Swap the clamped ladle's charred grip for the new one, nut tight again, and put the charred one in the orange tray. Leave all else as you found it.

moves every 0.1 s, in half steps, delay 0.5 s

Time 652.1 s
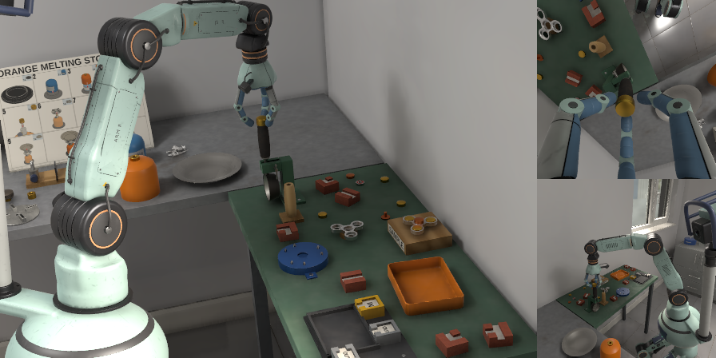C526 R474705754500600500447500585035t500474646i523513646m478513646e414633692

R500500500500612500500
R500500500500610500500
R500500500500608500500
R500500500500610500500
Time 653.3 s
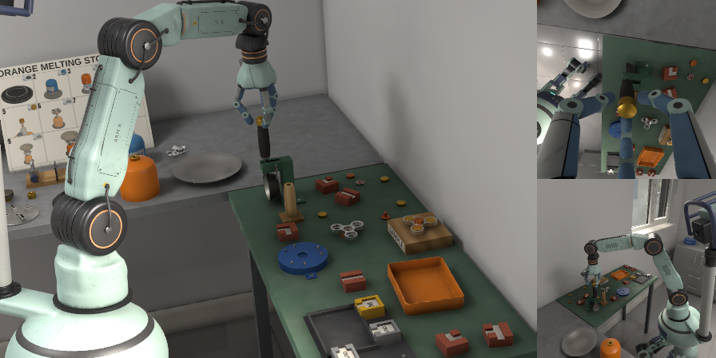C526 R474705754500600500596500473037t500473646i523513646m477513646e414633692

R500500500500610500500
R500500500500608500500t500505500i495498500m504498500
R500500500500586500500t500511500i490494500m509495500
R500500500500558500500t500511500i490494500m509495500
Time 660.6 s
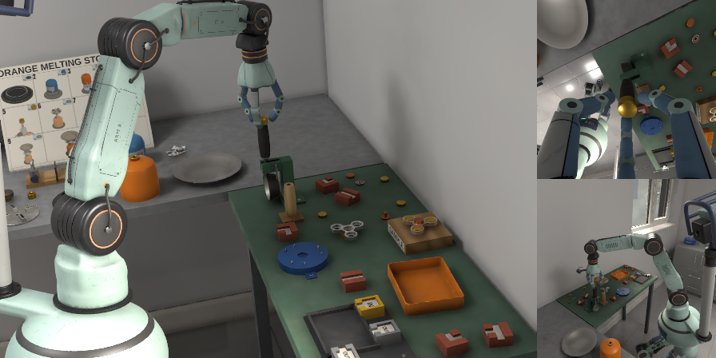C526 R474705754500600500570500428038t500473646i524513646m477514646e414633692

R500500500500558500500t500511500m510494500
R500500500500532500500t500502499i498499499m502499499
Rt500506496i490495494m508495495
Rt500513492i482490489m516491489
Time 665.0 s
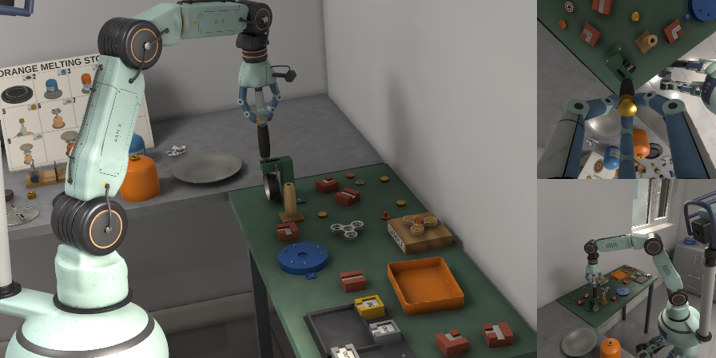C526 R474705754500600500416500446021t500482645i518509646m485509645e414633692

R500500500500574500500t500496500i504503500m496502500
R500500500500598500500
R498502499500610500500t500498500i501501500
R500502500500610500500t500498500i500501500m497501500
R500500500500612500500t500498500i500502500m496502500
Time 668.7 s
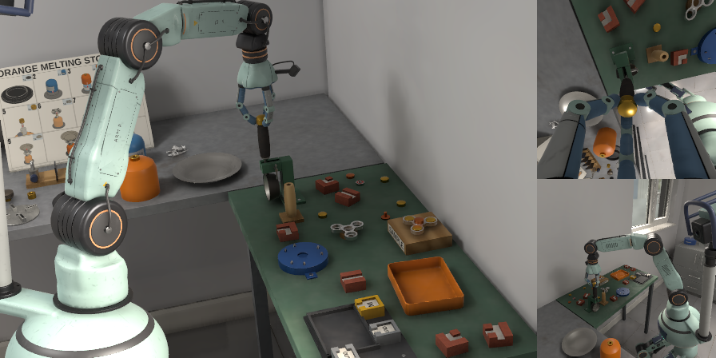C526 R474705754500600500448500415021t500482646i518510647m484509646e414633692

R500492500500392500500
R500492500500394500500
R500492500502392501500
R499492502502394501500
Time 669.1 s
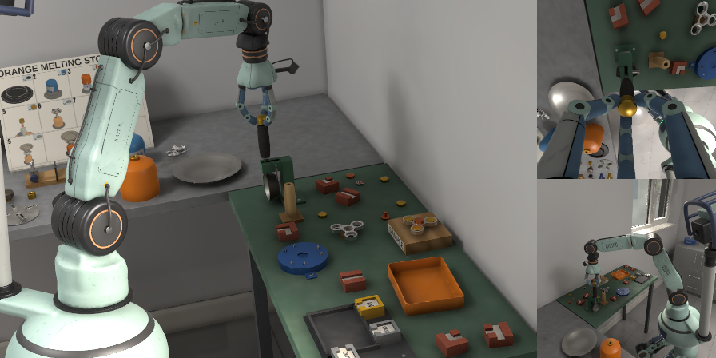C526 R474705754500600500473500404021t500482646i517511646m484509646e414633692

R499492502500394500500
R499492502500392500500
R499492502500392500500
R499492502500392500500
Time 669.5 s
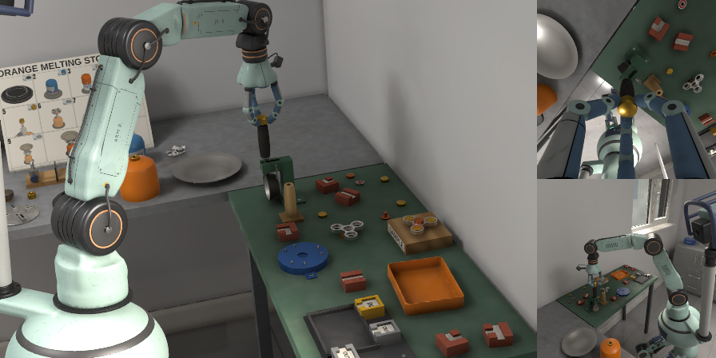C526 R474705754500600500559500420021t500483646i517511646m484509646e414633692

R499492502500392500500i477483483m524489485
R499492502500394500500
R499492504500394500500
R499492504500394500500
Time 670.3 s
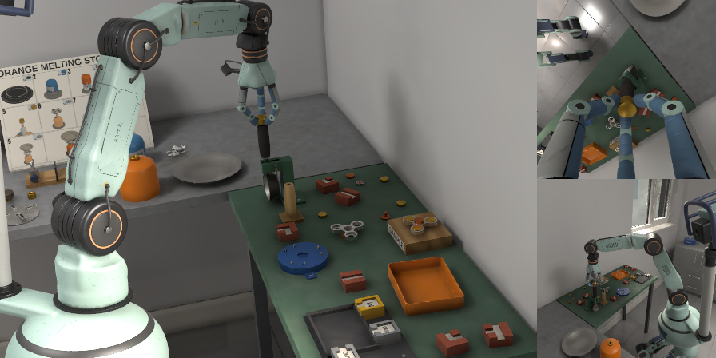C526 R475705754500600500583500555021t500482646i516510646m483508646e414633692

R497492503500392500500
R497494503500392500500
R497494503500394500500
R496492501500392500500
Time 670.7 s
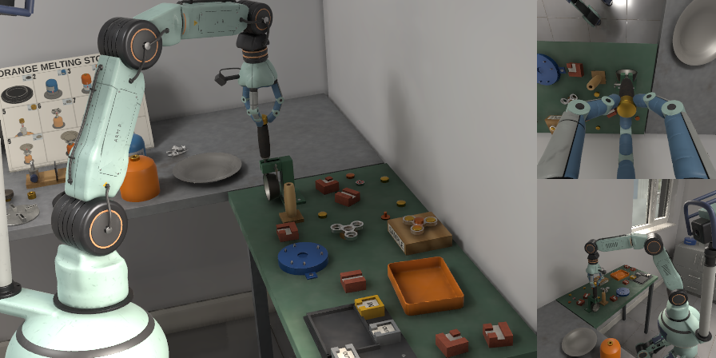C526 R475705754500600500517500598021t500482646i516510646m483508646e414632692

R496494501500392500500
R497498501500394500500
R497500501499392502500
R498502499498394499500
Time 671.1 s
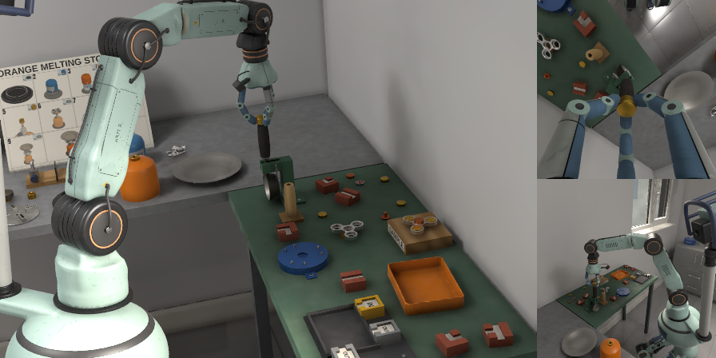C526 R475705754500600500440500580021t500482646i517509646m484508646e414633692

R498502499500400500500i475485483m521490487
R498500499500438500500
hold
Rt500518491i477487485m517490490
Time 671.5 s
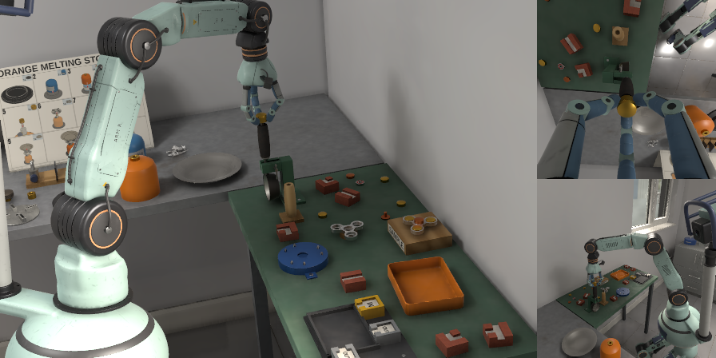C526 R475704754500600500401500511021t500482646i517509646m485509645e414632692

R500500500500500500500t500514493i481490489m512492493
hold
R500498500
R500490500
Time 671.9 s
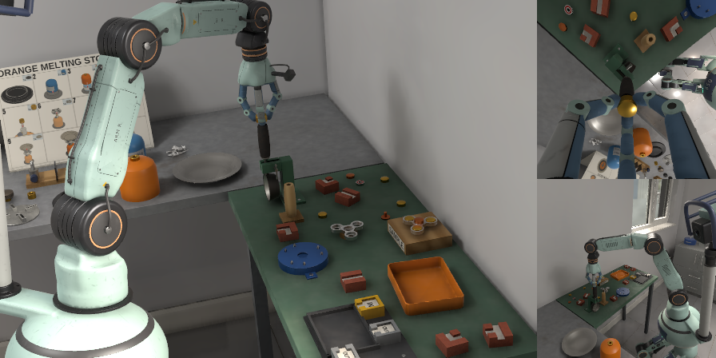C526 R474704754500600500415500447021t500482646i518508646m486510645e414632692

R500480500
R499466504
R500462517
R504478550499498502500t500515492i480488488m515492492
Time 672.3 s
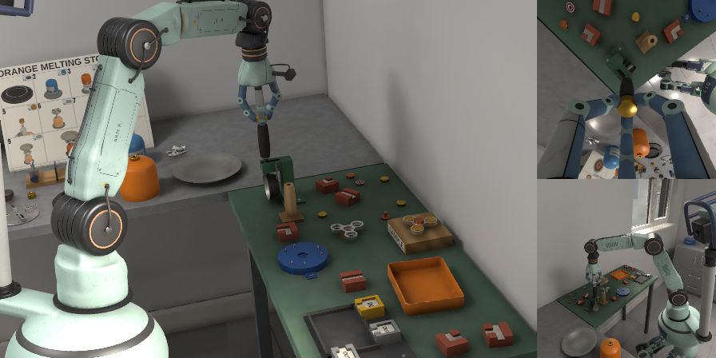C526 R474704754500600500416500446021t500482646i518509646m485509645e414632692

R506502585499496502500t500517491i478486486m518490490
R507516600500494500500t500519489i475485483m520489488
R507520602500494500500t500520489i474484482m521488487
R506528591500496500500
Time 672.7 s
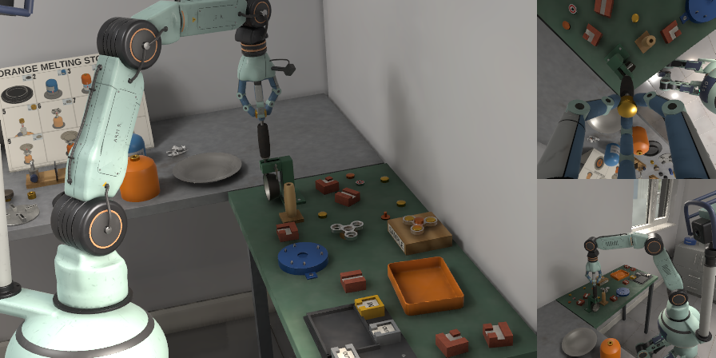C526 R474700755500600500416500446021t500482646i518509646m484509646e414632692

R507540583503496499500
R507552570503496499500
R505566559
R504580544
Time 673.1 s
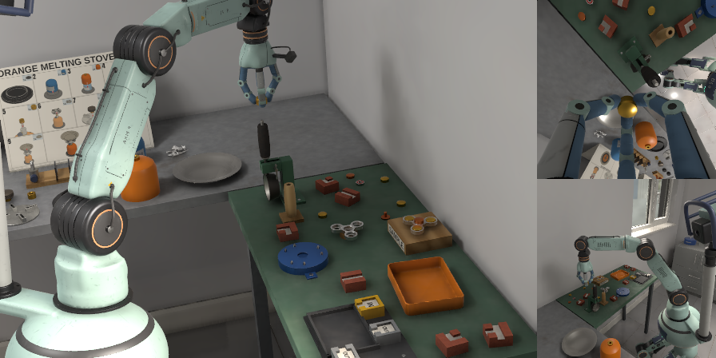C526 R475698771500600500417500444021t500482645i517509646m485510646e421641703

R503592533502498501500
R504598525
R503600522
R502598520
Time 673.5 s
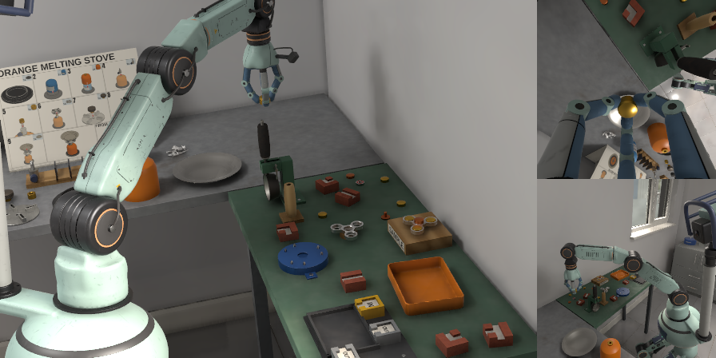C526 R476707789500600500419500441021t500483645i517510646m485510645e428659718

R501596515501498498500
R501594509
R501586504
R499570502
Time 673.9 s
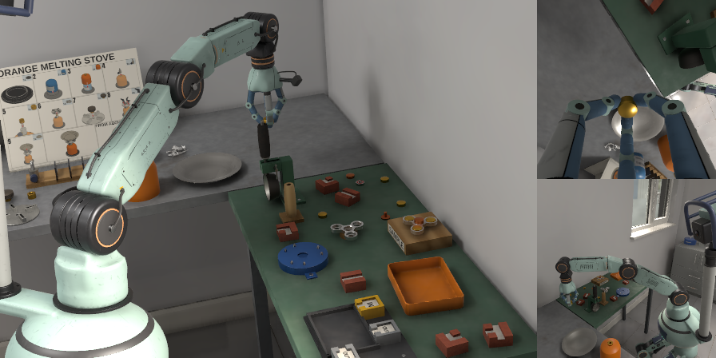C526 R477726797499600500420500440021t500483645i517510646m485510645e430668724

R500552500
R501532498i473485482m520487488
R500516500t500517491i475486484m518488490
Rt500519490m523486484
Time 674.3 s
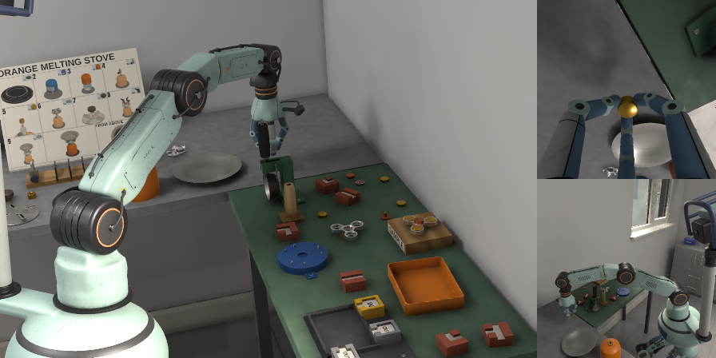C526 R477748800500600500420500440021t500483645i517510646m485510645e431675727

hold
hold
Rt500510496i487492494m512493494
Rt500499500i499500500m500500501
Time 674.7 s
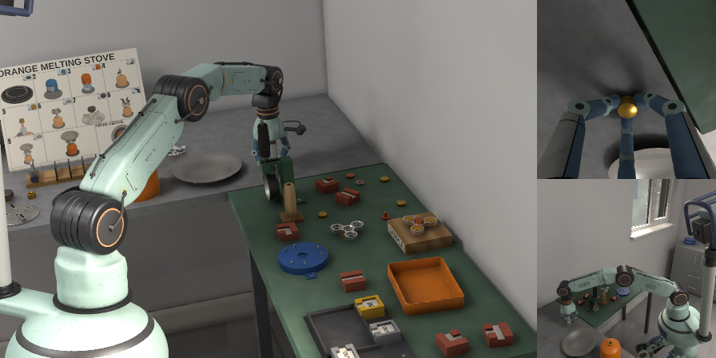C526 R477759800500600500420500440020t500483645i517509645m484509645e431678729

Rt500498500i502501500m498501500
Rt500496500i503502500m496502500
Rt500491500i508505500m491505500
Rt500488501i509506501m489506501
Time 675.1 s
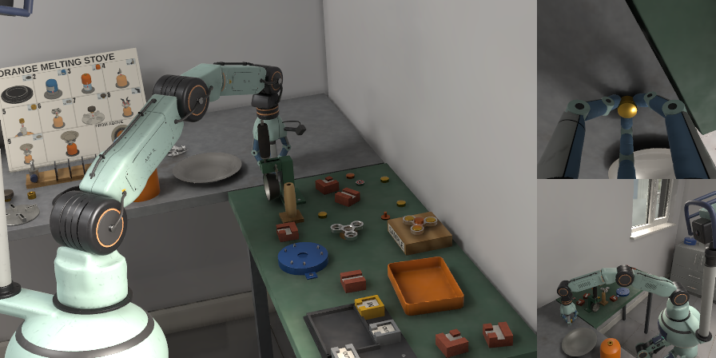C526 R477759800501600500420501440021t500482645i517510645m484509645e431678729

Rt500486502i511507502m488507502
Rt500487503i510506503m489506503
R501502498t500484502i514509503m485508503
R501490498t500485501i514508502m485508502
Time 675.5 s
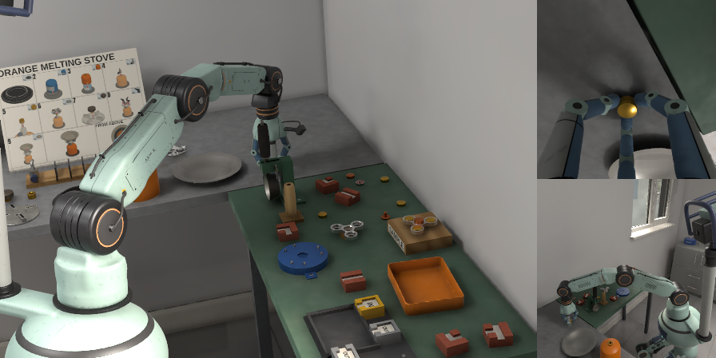C526 R477760800501600500420501440024t500481645i519510645m483510645e431678729

R500464500t500489501i513507502m487507502
R500428500500502500500t500502500i502501500m498502500
R498408493503506499500t500507500i495497500m505497500
R500402483506514496500t500508499i493496499m507496499
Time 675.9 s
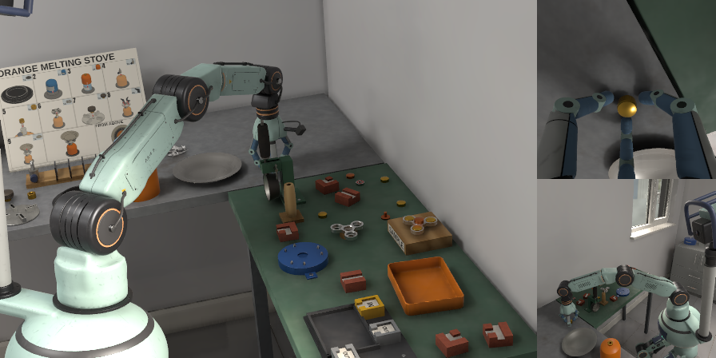C526 R477759800501600501420501440043t500469646i525515645m475515645e431678729

R497404473509524493500t500505500
R495402465514532490500t500502500m503498500
R495404460516536491500
R496402458518538491500
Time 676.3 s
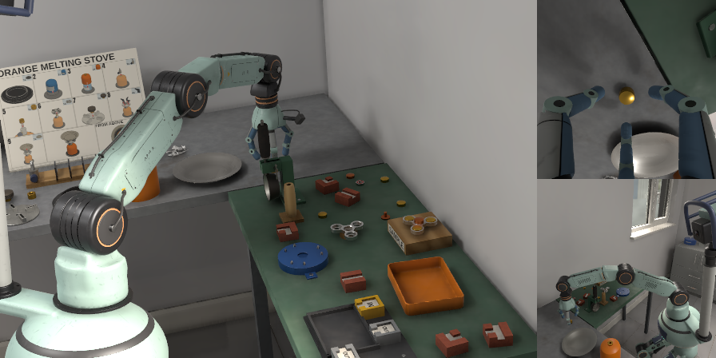C526 R477749800501600501420501441069t500459647i537521647m463521647e431675728

R496406458520538492500
R496408458520538492500
R495412454519536494500
R493422447520534497500
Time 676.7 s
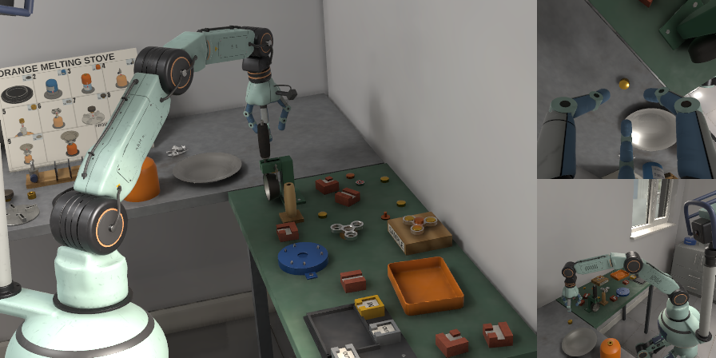C526 R477725793509599510409512461055t500465647i531518646m469518647e423652715

R493438434518530496500
R493460423516526497500
R492480414515522499500
R493496406513518498500
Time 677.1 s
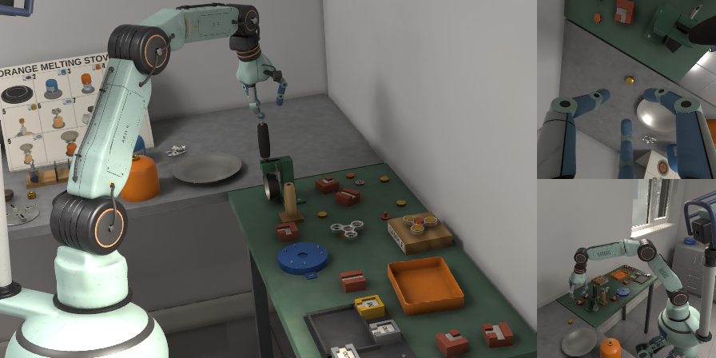C526 R476707785518596520403520488055t500465647i531518646m469517647e416640704

R493514417509514499500
R495534443506510500500
R497552471502506501500
R500566489
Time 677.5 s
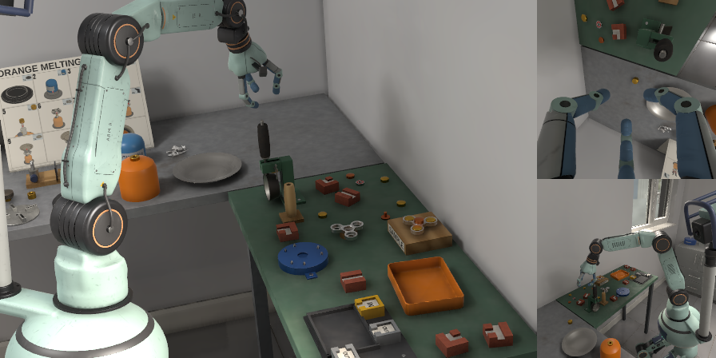C526 R475695770525592529403523513055t500465647i531518646m469517647e406628687

R501568498t500505500i496498500m505498500
R500562500
R500548500i496498500
R500530500m503498499
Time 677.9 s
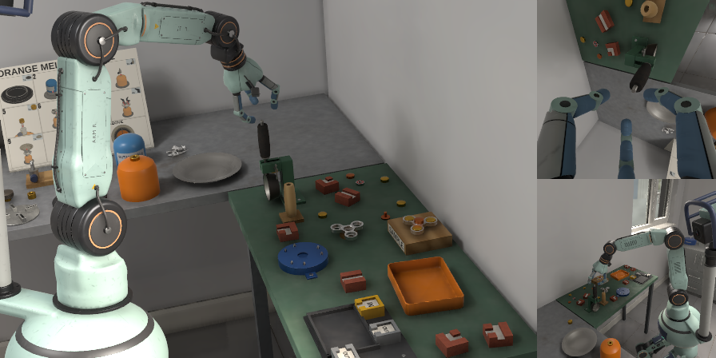C526 R474700755529590533405522523055t500465647i531518646m469517647e396623675

R499516502t500506498i492495498m508495497
R500508500t500510500i492495500m509494500
R500502500t500511501i491494501m509495501
Rt500510501i492495501m508495501
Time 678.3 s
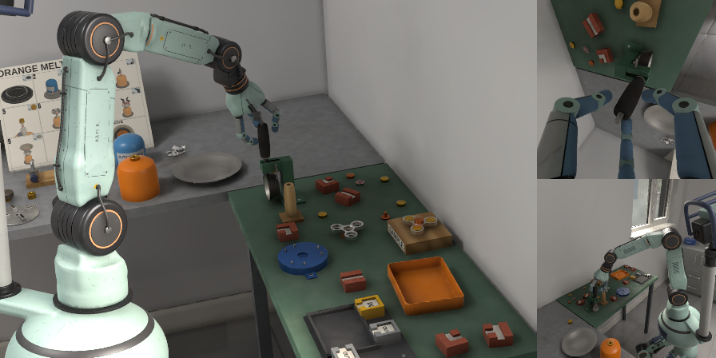C526 R474714754529590533405522524047t500469647i528516646m473516647e398623677

Rt500501499i498499499m502499499
Rt500506496i492495495m508496495
Rt500511493i485492491m514492491
Rt500509496i488494494m510494494
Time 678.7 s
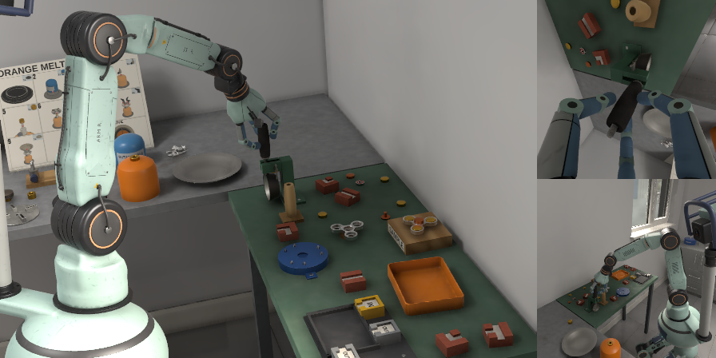C526 R474717754529590533405522524031t500477646i521512646m480511646e399624678

Ri489494495
Rt500508496
Ri490494495
hold
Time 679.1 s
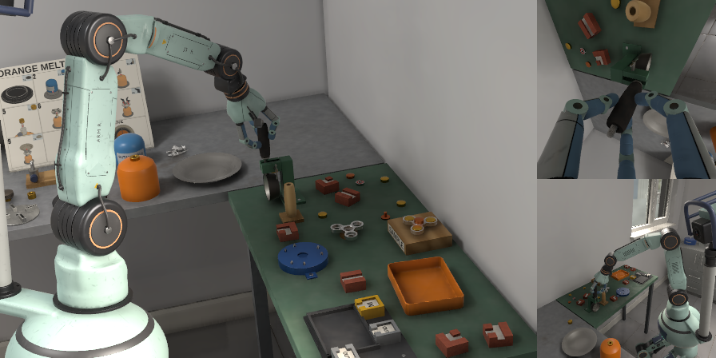C526 R474717754529590533405522524025t500479646i519510646m484510646e399624678

hold
R500488500
R500474500
R500452500
R500432500
R500418500t500509496i489494494m510493495
R500412500t500511495i487493493m511492493
R503412497t500512494i485492492m513491492
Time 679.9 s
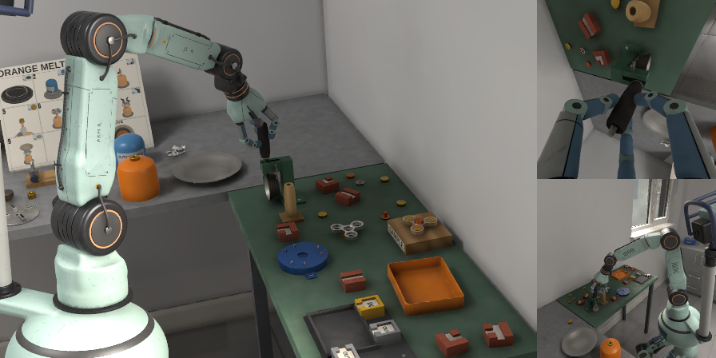C526 R474716754529590532405522524024t500479646i518510645m484509645e399624678

R510422489500502500500t500513494i485491492m514491492
R530452464500510500500
R550482437500518500500
R561504422499522502500
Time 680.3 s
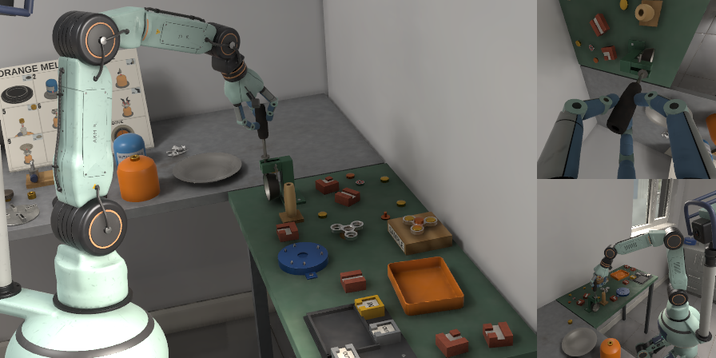C526 R474702754529590533405522524024t500480645i518510645m484509645e396623675

R565516417499522504500t500511495i488493494m512491493
R565526419499522504500t500509496i490494495m510492494
R563530418497522503500t500508497i492495496m508493496
R565532417497522503500t500509496i490494495m510492494
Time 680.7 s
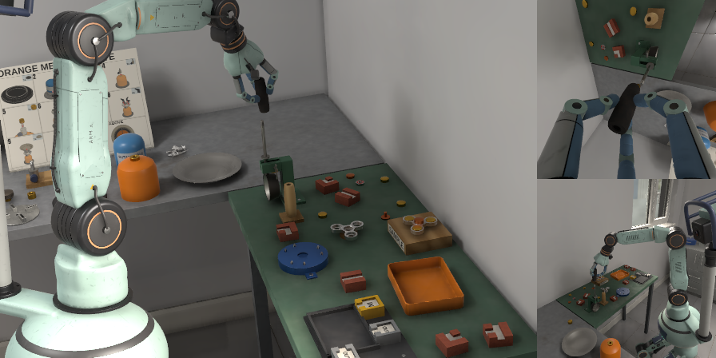C526 R477686750530590532406522527023t500480645i517510645m484509645e394622672

R565530419497520503500t500511495i488492494m512491493
R565532419497520503500t500513494i486491493m515491492
R565532419497522503500m514491492
R564530421497522503500i487492493
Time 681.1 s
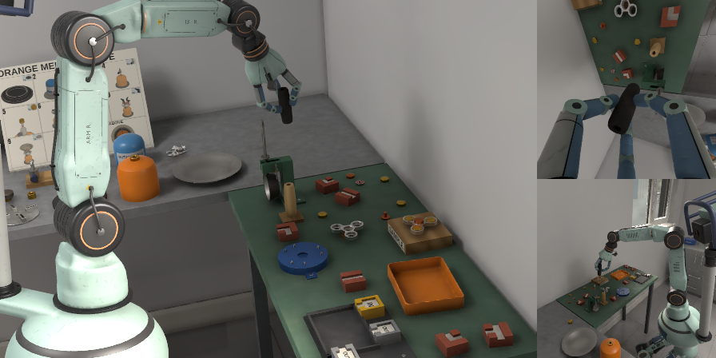C526 R491689733532591527411519542023t500480645i517510645m484509645e395622673

R562530420497522503500m514490492
R565532417497522501500
R565530419497522501500
R563532418497520501500
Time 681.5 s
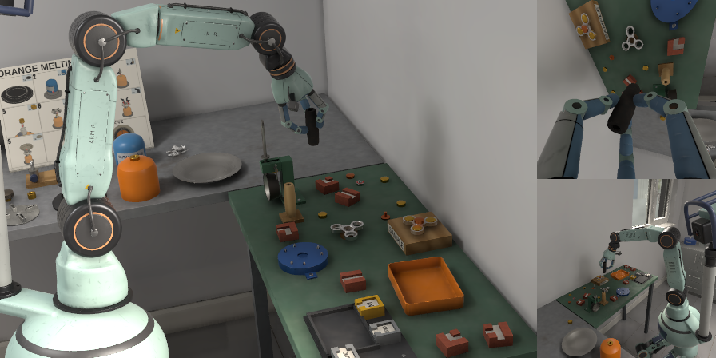C526 R505696714533592520418517555023t500480645i517510645m484509645e403624675

R558536421497520501500
R556540420498520499500t500510496i490493495m511492494
R554544419498518499500t500512495i488492494m513491493
R549550420498518499500t500513494i487491493m514490492
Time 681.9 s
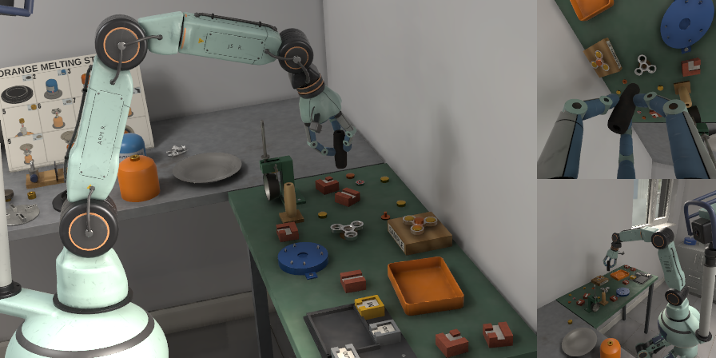C526 R520703696533593513428516567023t500480645i517510645m484509645e414627675

R547554421498518499500
R544556422498516499500
R542558422498514499500
R539560425498514499500
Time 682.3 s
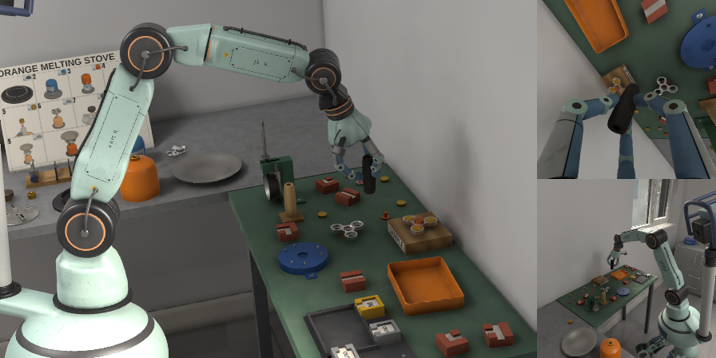C526 R534712676533594506440516578023t500480645i517510645m484509645e430633671

R536558428501514498500
R527540448501510498500
R516524467499506497500t500511495i490493494m511492494
R507512486498504499500t500509496i492494495m509493495
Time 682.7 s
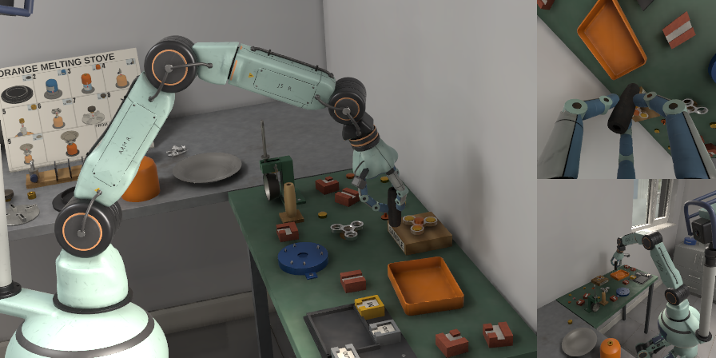C526 R543722661533594502449516584023t500480645i517509645m484509645e439638667

Ri493494496m508493496
hold
hold
R500508500
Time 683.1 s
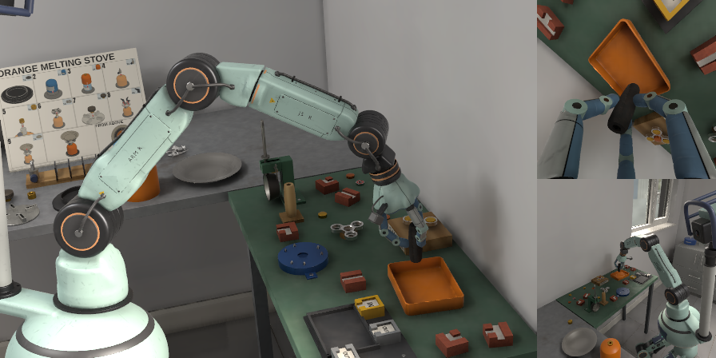C526 R551734646534594499457516589023t500480645i517509645m484509645e449645661

R501520498
R504540495
R504552495498500499500
R504550495
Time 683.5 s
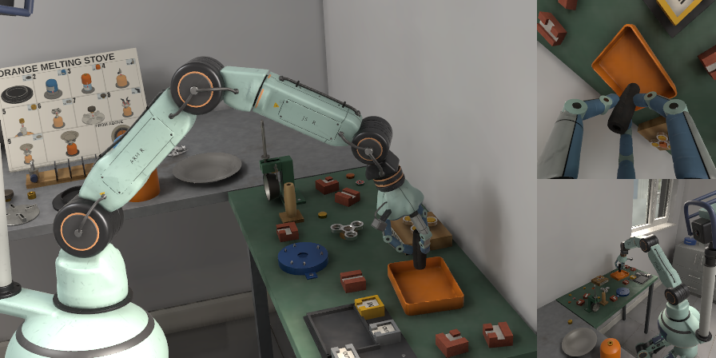C526 R552736644534594498459517589023t500480645i517509645m483509645e451647660

R503538497
R500524500
R500512500
R500506500i492494496m509492495
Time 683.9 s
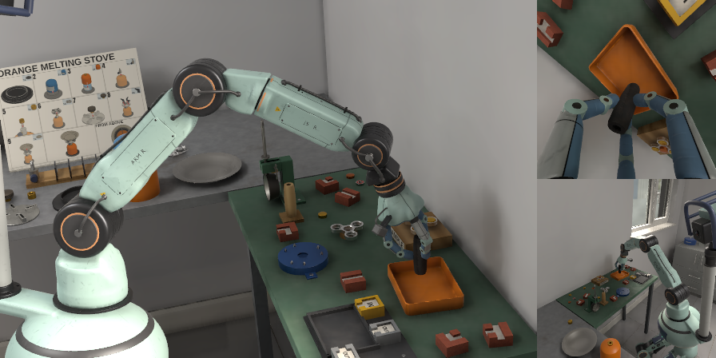C526 R552740643534594498459517589023t500480645i517509645m483509645e452648660

R500506500499500502500t500511495i490493495m511491494
Rt500513494i488492494m513490492
Rm514490492
hold
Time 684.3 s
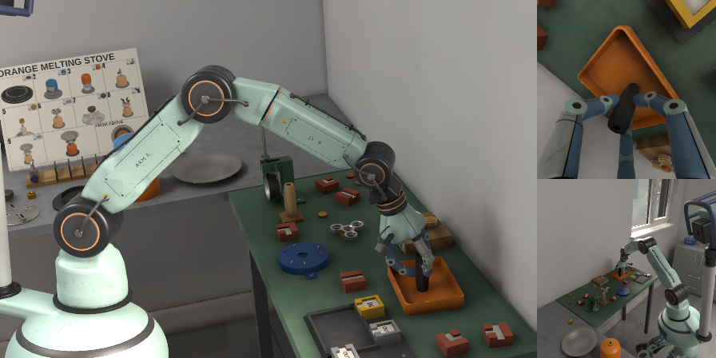C526 R553749643534594497459518589023t500480645i517509645m483509645e455651660

hold
hold
hold
hold
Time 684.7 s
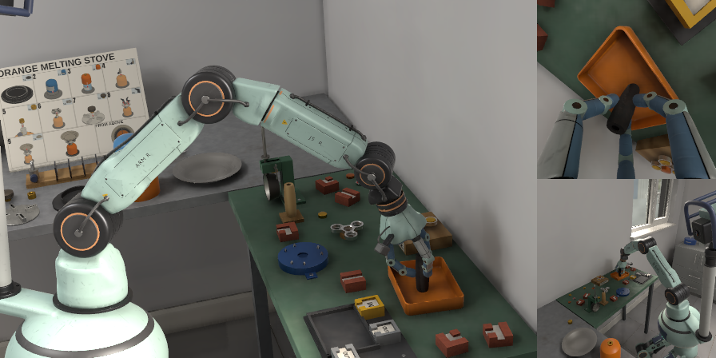C526 R553749642534594497459518589023t500479645i517509644m483508645e455651660

hold
Rt500510496i492494496m511493495
Rt500504499i497498499m504497499
Rt500499500i501501500m499500500
Rt500497500i503502500m497501500
Rt500495499i505503500m496502499
Rt500489500i511506501m490507500
Rt500491501i509505502m491507501
hold
R500498500i503502501
R500488500
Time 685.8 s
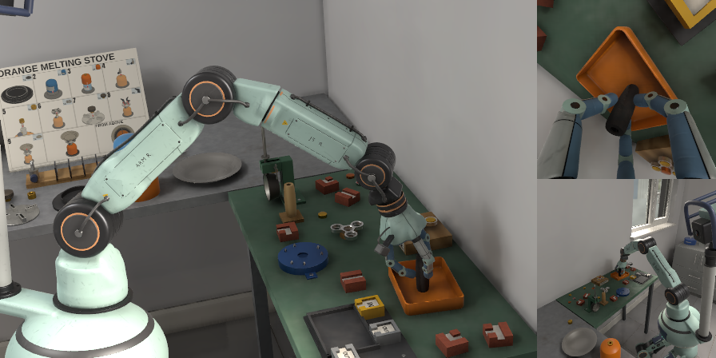C526 R553750642533594497459518589029t500476646i519511645m480509645e455652660

R500472500
R500450500
R499432502
R496426505
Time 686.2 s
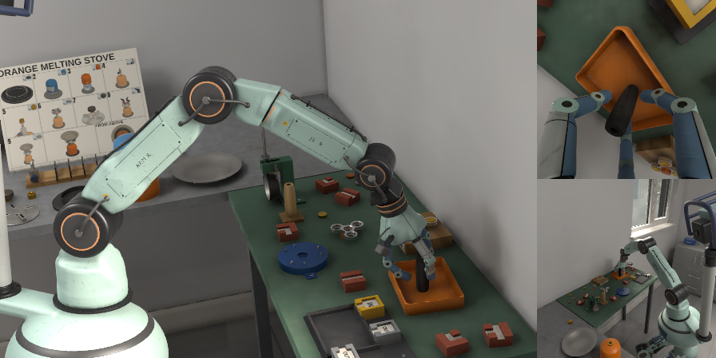C526 R553750643533594497459518589048t500467646i527515646m472515646e455652660

R490428511502500501500
R473448535504500499500
R455472561507500498500
R445488578507500498500
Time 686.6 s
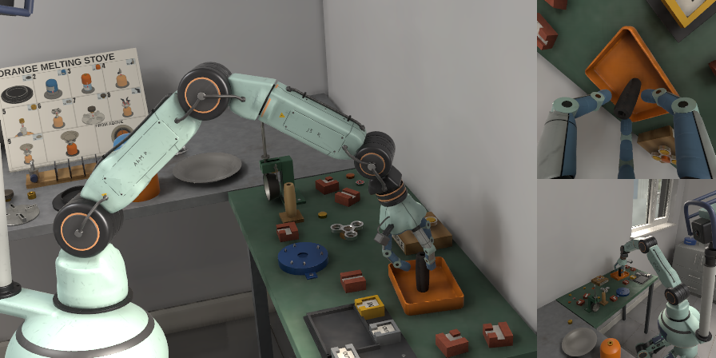C526 R553742643534594497459518589049t500467647i528516646m472516646e454650660

R440492585507502498500
R435494588509502499500
R436494586509500499500
R438494586509500499500
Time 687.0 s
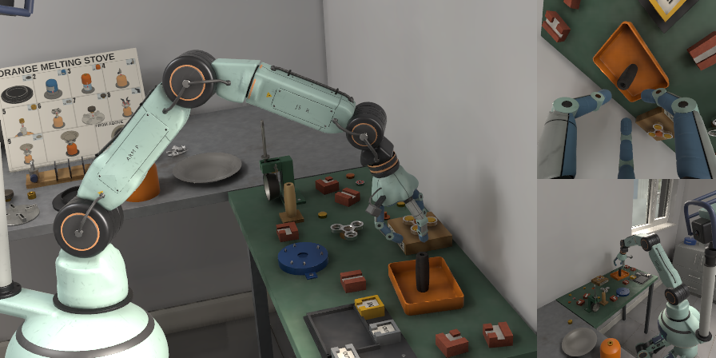C526 R547728650534594499459516590049t500467647i528516646m472516646e444641663

R438496586508500501500
R438496586508502503500
R438496586505502504500
R438498586504500508500
